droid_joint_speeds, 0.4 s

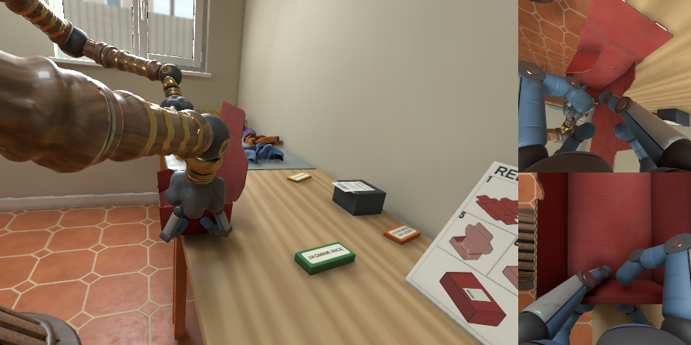R joints 56 61 -111 101 78 -56 90, 592 -103 20, 0 49 -87, 71 -61 -35, 11, tips 0 3 177, 34 0 132, 0 34 132, -34 0 132. L joints 74 68 -107 108 98 -53 -82, 599 211 134, 9 -66 -75, 33 73 -60, 15, tips 0 0 179, 34 0 132, 0 -34 132, -35 0 132. Torso joints 406. Base. Camera 495 -755 380, 35 88 -31, 94 -34 10

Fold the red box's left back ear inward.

[0.00, 0.00, 0.00, 0.00, 0.00, 0.00, 0.00, 0.91, 0.000, -0.006, 0.003, 0.000, 0.000, 0.000, 0.000, 0.000, 0.000, 0.000, 0.000, 0.000, -0.13, -0.02, 0.05, -0.16, -0.22, 0.08, -0.53, 0.92, 0.000, 0.000, 0.000, 0.000, 0.000, 0.000, 0.000, 0.000, 0.000, 0.000, 0.000, 0.000, 0.000, 0.000, 0.000, 0.000]
